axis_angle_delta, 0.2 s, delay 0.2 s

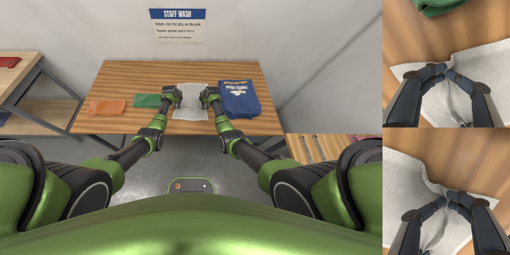R 698 -100 841, -2 -1 -100, -91 -42 2, 0, tips 0 -8 142, 12 9 144, -12 9 144. L 705 101 840, -2 1 -100, 90 -45 -2, 0, tips 0 7 142, 12 -8 144, -12 -8 145. Base. Head 0 63. Camera 99 0 1663, 45 0 -89, 0 -100 0

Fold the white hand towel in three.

right position: -1.3 -0.1 4.0; rotation: 0.21 -0.81 0.54 2.5; thumb: 0.0 1.8 -0.9; index: 0.0 -1.4 -0.6; middle: 0.0 -1.2 -0.5
left position: -1.4 0.1 4.1; rotation: -0.24 -0.91 -0.34 2.7; thumb: 0.0 -1.6 -0.9; index: 0.0 1.2 -0.6; middle: 0.0 1.4 -0.6
base: 0.0 0.0 0.0
